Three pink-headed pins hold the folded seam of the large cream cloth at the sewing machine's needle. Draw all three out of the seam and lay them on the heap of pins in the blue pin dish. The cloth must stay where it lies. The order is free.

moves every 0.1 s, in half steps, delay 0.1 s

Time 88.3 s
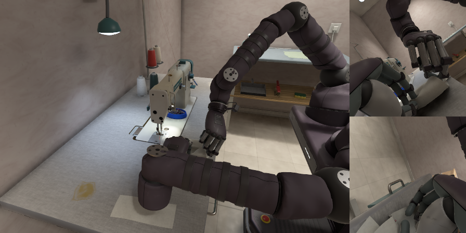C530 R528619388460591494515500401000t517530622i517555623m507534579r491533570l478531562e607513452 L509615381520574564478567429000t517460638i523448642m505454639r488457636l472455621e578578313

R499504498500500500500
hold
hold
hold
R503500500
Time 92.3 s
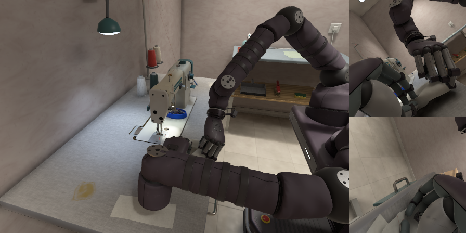C530 R527624389460592494515500401000t517530621i517554622m507535579r491533570l478531562e605517453 L509615381520574564478567429000t517460638i523448642m505454639r488457636l472455621e578578313

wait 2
R502498503
Rt500504500i500496500
hold
Ri500495500
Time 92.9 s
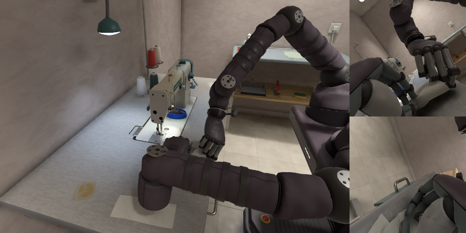C530 R528624390460591494515500401000t517531621i517553623m507535579r491533570l478531562e605516453 L509615381520574564478567429000t517460638i523448642m505454639r488457636l472455621e578578313

Rt500502500i500495500
Ri500495500
Rt500502500i500495500
Rt500498500i500499499
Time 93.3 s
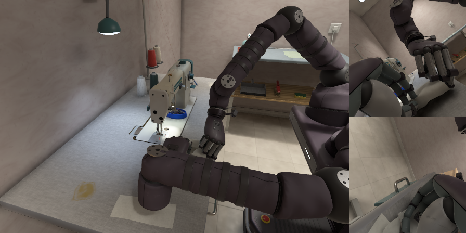C530 R528624390460591494515500401000t517534621i517548623m507535579r491533570l478531562e605516454 L509615381520574564478567429000t517460638i523448642m505454639r488457636l472455621e578578313

Rt500501499i501497498r500500499
Rt500504498i501494496m500500497r500500496l500501497
Rt500506498i501494497m500500496
Rm500500496r500500496l500501497
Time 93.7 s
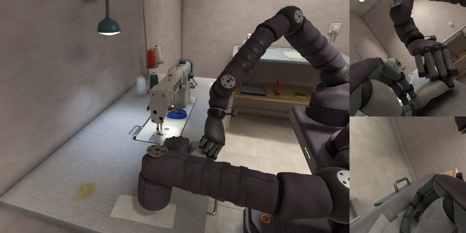C530 R528624390460592494515500401000t517534621i518547623m507535579r491533569l478532562e605516453 L509615381520574564478567429000t517460638i523448642m505454639r488457636l472455621e578578313

Rm500500496r500501496l500501497
Rm500500496l500501497
Rm500500496r500501497l500501497
Rm500500496r500501497l500501497
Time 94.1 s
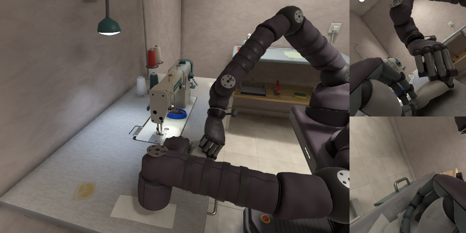C530 R528624390460592494515500401000t517534621i517547623m507535573r491534564l477533557e605516453 L509615381520574564478567429000t517460638i523448642m505454639r488457636l472455621e578578313

hold
Rt501505498m500501497r500501497l500501497
R504498502
R506496501m500501498r500501497l500501498
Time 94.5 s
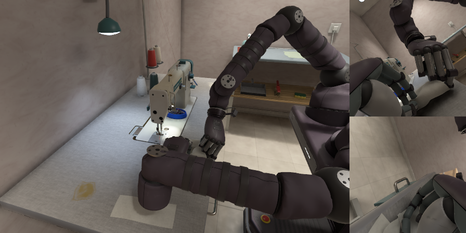C530 R528624390460591494515500401000t517534621i517547623m507535569r491535560l477534554e605516453 L509615381520574564478567429000t517460638i523448642m505454639r488457636l472455621e578578313

R510496500m500502498r500502498
R514496499
R518494501
R521490505
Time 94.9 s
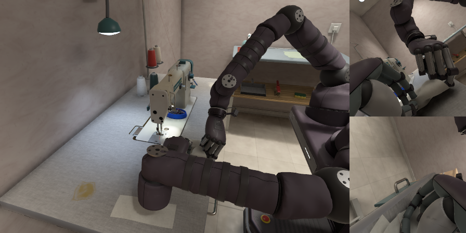C530 R529624390460591494515500401000t517534622i518547623m507537566r491537557l477535552e605516454 L509615381520574564478567429000t517460638i523448642m505454639r488457636l472455621e578578313

R525486507
R530484510
R533482511
R535482514
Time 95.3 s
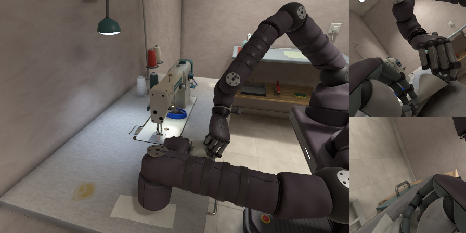C530 R532622390460591494515500401000t517534622i518547623m507538566r491537557l477535552e607513455 L509615381520574564478567429000t517460638i523448642m505454639r488457636l472455621e578578313

R538478515
R542478517
R538480515
R526486508
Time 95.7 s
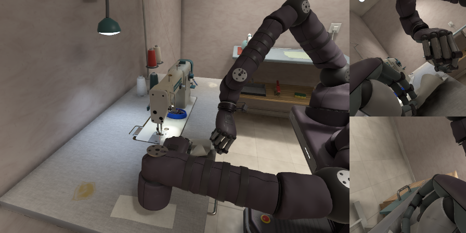C530 R538619393460591494515500401000t517534622i518547623m507538566r491537557l477535552e611508458 L509615381520574564478567429000t517460638i523448642m505454639r488457636l472455621e578578313

hold
hold
hold
hold
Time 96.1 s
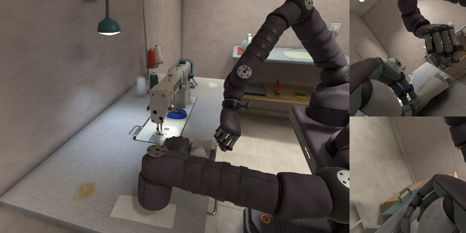C530 R541618393460591494515500401000t517534622i518547623m507538566r491537557l477535552e613506460 L509615381520574564478567429000t517460638i523448642m505454639r488457636l472455621e578578313

hold
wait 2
R499490518500502503500
R494482536500506507500
R484472566500510510500
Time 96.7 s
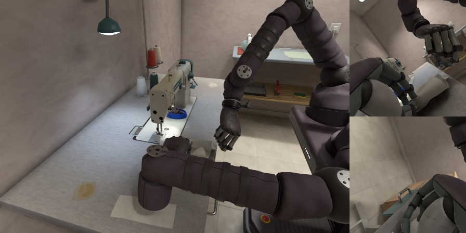C530 R541617395459591494515500401000t517534622i518547623m507538566r491537557l477535552e613506460 L509615381520574564478567429000t517460638i523448642m505454639r488457636l472455621e578578313

R475470588501514514500
R462476604501516514500
R455486607502516516500
R447494608502516516500
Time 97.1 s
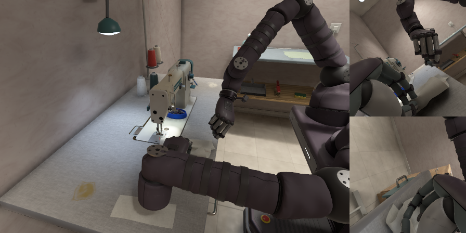C530 R536613409452588497507501400000t517534622i518547623m507538566r491537557l477535552e617503468 L509615381520574564478567429000t517460638i523448642m505454639r488457636l472455621e578578313

R445498607502516516500
R445500607500518517500
R445500607500518517500e497520554
R445500607500518517500
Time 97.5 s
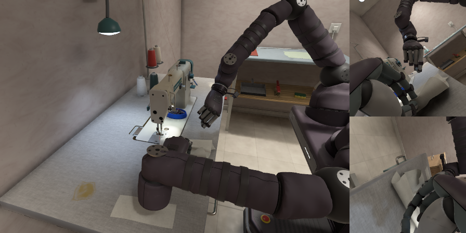C530 R526613427445583503497502400000t517534622i518547623m507538566r491537557l477535552e618505478 L509615381520574564478567429000t517460638i523448642m505454639r488457636l472455621e578578313

R443500606500518517500
R442502604500516517500
R439504604500516517500
R438508592501514514500
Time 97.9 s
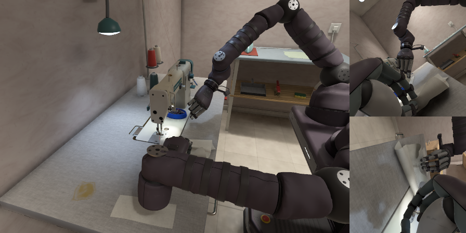C530 R515613444437577509487501401000t517534622i518547623m507538566r491537557l477535552e617509487 L509615381520574564478567429000t517460638i523448642m505454639r488457636l472455621e578578313

R438510578501514514500
R448510558501512512500
R461510541
R478510524501504504500
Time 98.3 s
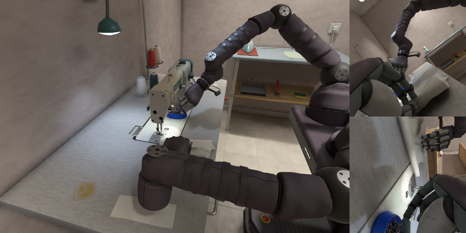C530 R505614457433573514480500402000t517534622i518547623m507538566r491537557l477535552e615516494 L509615381520574564478567429000t517460638i523448642m505454639r488457636l472455621e578578313

R489510513
R498510504
R501506502t500504498i501496497
Rt500501499i500498499
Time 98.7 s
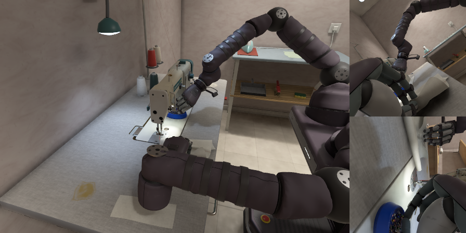C530 R503616459432572515479500402000t517534621i518547623m507538566r491537557l477535552e613519496 L509615381520574564478567429000t517460638i523448642m505454639r488457636l472455621e578578313

R503500500t500499500i500501500
Rt500497500i500503500
Rt499495501i499505500
Rt500498500i499506500m500498506r500498505l500498505
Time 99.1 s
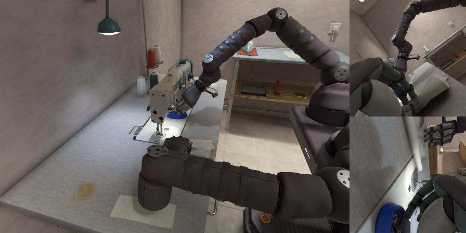C530 R503617459432572515479500402000t517532621i518549623m507538566r491537557l477535552e613519496 L509615381520574564478567429000t517460638i523448642m505454639r488457636l472455621e578578313

Rm500499507r500496508l501497506
Rm500499507r500496508l500497508
Rr500499506l500499506
Rm500500503r500499505
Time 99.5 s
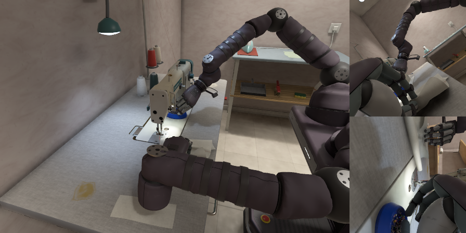C530 R503617459432572515479500402000t517531621i517554623m507536573r491533566l478532559e613519496 L509615381520574564478567429000t517460638i523448642m505454639r488457636l472455621e578578313

Rm500500503l500500502
hold
Rm499500503r500500501
Rm499500503
hold
R504492499m500500502 L502488499498500501500
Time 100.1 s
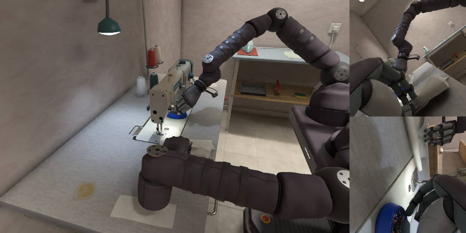C530 R503617459432572515479500402000t517530621i517555623m506535578r491532570l478532562e613519496 L509615381520574564478567429000t517460638i523448642m505454639r488457636l472455621e578578313

R509484499m500500502 L502474496496498501500
R530474493499500498500 L499450491492498503500
R559468486498502494500 L498428487488496504500
R585466488496502488500 L497408482485496506500
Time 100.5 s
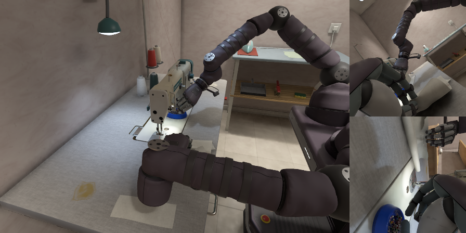C530 R505614458433572515479500402000t517530621i517555623m507535579r491532570l478532562e614517496 L509611379519576563478565427000t517460638i523448642m505454639r488457636l472455621e579576312

R600468499495504484500 L497400482480496507500
R601468523496504481500 L497398482479496508500
R594468548495504479500e567442490 L497398485478496507500
R583468566495504479500e564450493 L497398485476496508500
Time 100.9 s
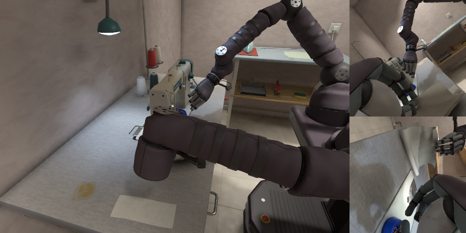C530 R521609459439578515477500403000t517531621i517555623m507535579r491532570l478532562e624507495 L508595376514583554478556420000t517460638i523448642m505454639r488457636l472455621e580563310

R575470572494504482500e559458496 L497398485473498507500
R566474566495504484500e552468499 L497398485473498507500
R554478557497504485500 L498398487470498507500
R539484541 L496402488473496507500
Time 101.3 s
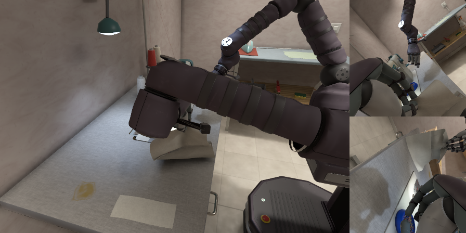C530 R534605470448584513474500403000t517531621i517555623m507535579r491532570l478532562e635500495 L507579373510590542477543413000t517460638i523448642m505454639r488457636l472455621e581550312

R522490523500502493500 L497408490473496507500
L497424490478496507500
R504498502499500498500 L500440493484498505500
L500460497490500503500
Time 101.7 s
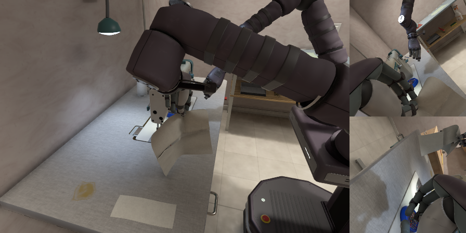C530 R537604474451586514473500404000t517531621i517555623m507535579r491532570l478532562e639497495 L506565370506596528478529407000t517460638i523448642m505454639r488457636l472455621e582538318

L502476499494500502500
hold
hold
hold
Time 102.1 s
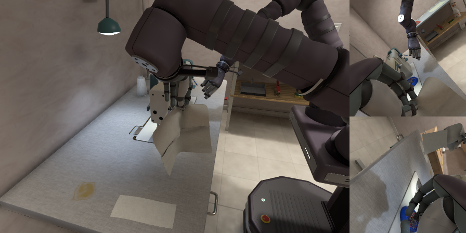C530 R537604474451586513474500404000t517531621i517555623m507535579r491532570l478532562e639498495 L505561369505597525478525406000t517460638i523448642m505454639r488457636l472455621e582534320

hold
hold
hold
hold
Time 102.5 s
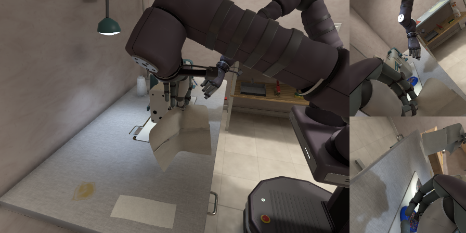C530 R537604474451586513474500404000t517531621i517555623m507535579r491532570l478532562e639498495 L505561369505597525478525406000t517460638i523448642m505454639r488457636l472455621e582534320

hold
hold
hold
hold
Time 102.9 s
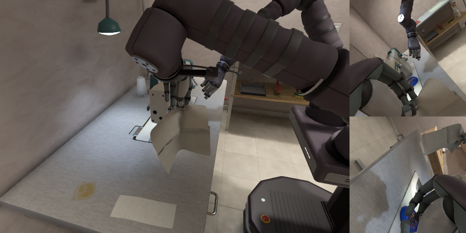C530 R537604474451586513474500404000t517531621i517555623m507535579r491532570l478532562e639498495 L505561369505597525478525406000t517460638i523448642m505454639r488457636l472455621e582534320

hold
hold
hold
hold
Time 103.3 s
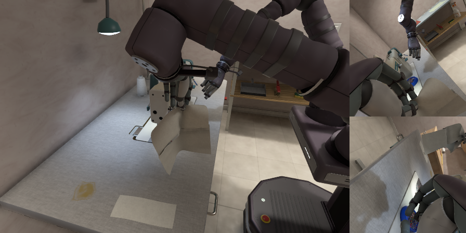C530 R537604474451586513474500404000t517531621i517555623m507535579r491532570l478532562e639498495 L505561369505597525478525406000t517460638i523448642m505454639r488457636l472455621e582534320

hold
hold
hold
hold
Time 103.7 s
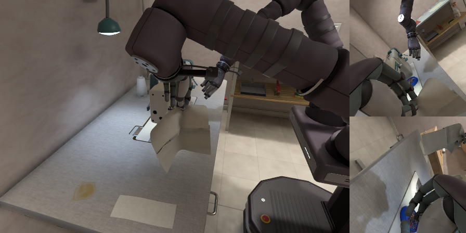C530 R537604474451586513474500404000t517531621i517555623m507535579r491532570l478532562e639498495 L505561369505597525478525406000t517460638i523448642m505454639r488457636l472455621e582534320

hold
hold
hold
hold
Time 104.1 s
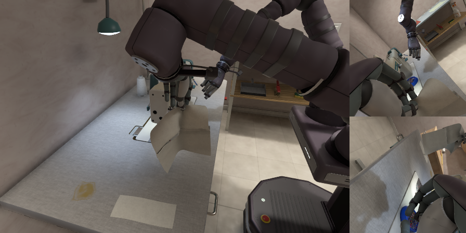C530 R537604474451586513474500404000t517531621i517555623m507535579r491532570l478532562e639498495 L505561369505597525478525406000t517460638i523448642m505454639r488457636l472455621e582534320

hold
L500512497e495512496
L495528494497500500500e492520496
L492548489496500501500
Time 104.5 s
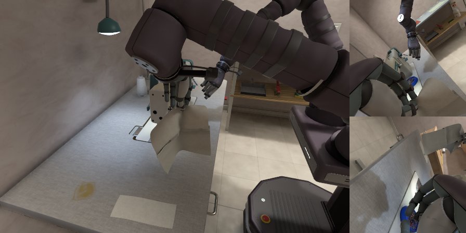C530 R537604474451586513474500404000t517531621i517555623m507535579r491532570l478532562e639497495 L505563369505597524478525406000t517460638i523448642m505454639r488457636l472455621e581536320

L491560491496500501500
L496562505494500502500
L503560525
L511548546496500501500
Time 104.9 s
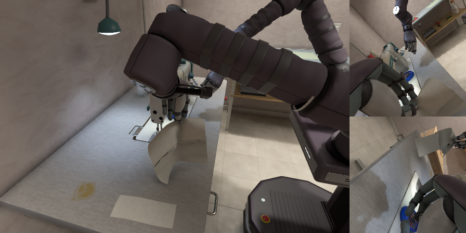C530 R537604474451586513474500404000t517531621i517555623m507535579r491532570l478532562e639497495 L504572368505597522478522405000t517460638i523448642m505454639r488457636l472455621e581539318

L518538559497500502500
L521530566497500502500
L524530567
L526532566498500501500e500504497
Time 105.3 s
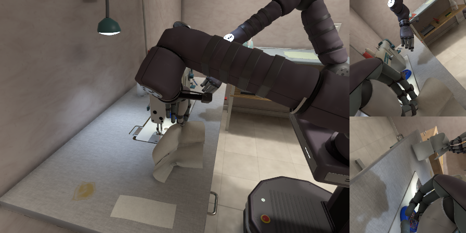C530 R537604474451586513474500404000t517531621i517555623m507535579r491532570l478532562e639497495 L506579377504598520478520405000t517460638i523448642m505454639r488457636l472455621e582539317

L526536563498500501500e496508498
L525540561498500501500e496512498
L524542557497500502500
L524546554496500501500
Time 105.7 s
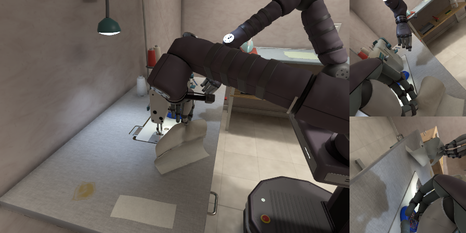C530 R537604474451586513474500404000t517531621i517555623m507535579r491532570l478532562e639498495 L510586388504598518477519404000t517460638i523448642m505454639r488457636l472455621e582540316

L525550551496500501500
L527552550496500501500
L525554548497500502500
L525554548497500502500
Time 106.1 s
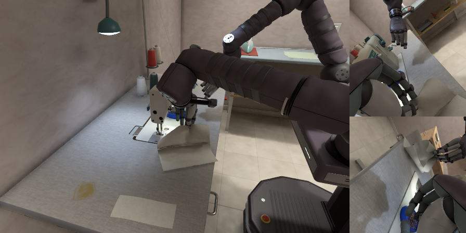C530 R537604474451586513474500404000t517531621i517555623m507535579r491532570l478532562e639497495 L513594396504599515477516404000t517460638i523448642m505454639r488457636l472455621e581541317

L524552550497500502500
L523550548494500502500
L521546546
L518538539496500501500
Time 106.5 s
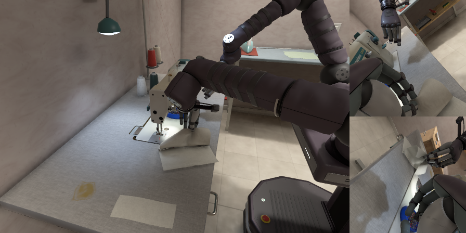C530 R537604474451586513474500404000t517531621i517555623m507535579r491532570l478532562e639497495 L517603404503599513477513404000t517460638i523448642m505454639r488457636l472455621e580541318

L515530531
L509518519498500501500
hold
L502500503
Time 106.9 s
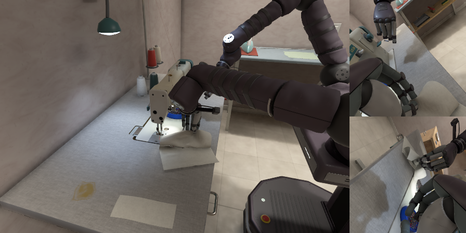C530 R537604474451586513474500404000t517531621i517555623m507535579r491532570l478532562e639497495 L519609409503599511477512403000t517460638i523448642m505454639r488457636l472455621e578542320

hold
hold
hold
L506504508498500501500
L510510517497502502500
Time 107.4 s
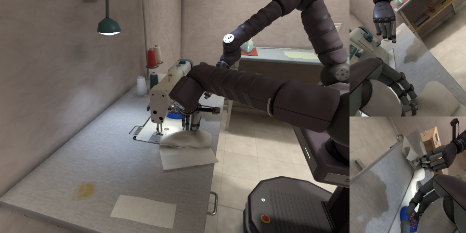C530 R537604474451586513474500404000t517531621i517555623m507535579r491532570l478532562e639497495 L519609409502599511477511403000t517460638i523448642m505454639r488457636l472455621e578542320

L518518529494504502500
L523524538494504502500e487504519
L526526543494504502500e487502522
L526526543494504502500e487504522
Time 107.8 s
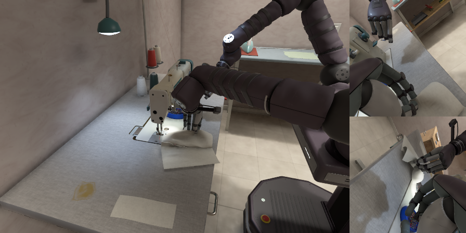C530 R537604474451586513474500404000t517531621i517555623m507535579r491532570l478532562e639497495 L521611413502600509475509403000t517460638i523448642m505454639r488457636l472455621e577541322

L529524543492504503500e487496527
L526522543492504503500e487496527
L528520542
L524518540494502502500
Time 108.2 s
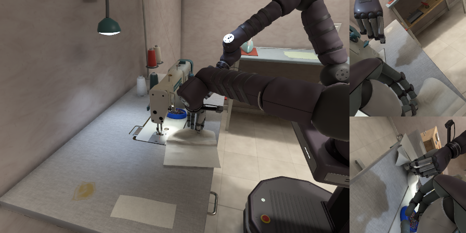C530 R537604474451586513474500404000t517531621i517555623m507535579r491532570l478532562e639498495 L525616420501600504473505404000t517460638i523448642m505454639r488457636l472455621e575541326

L525516534494502502500
L520512527
hold
L506502508
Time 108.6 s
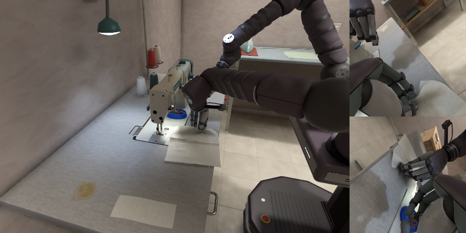C530 R537604474451586513474500404000t517531621i517555623m507535579r491532570l478532562e639497495 L529619425500600501472501404000t517460638i523448642m505454639r488457636l472455621e573540331

hold
hold
hold
Lt501475489
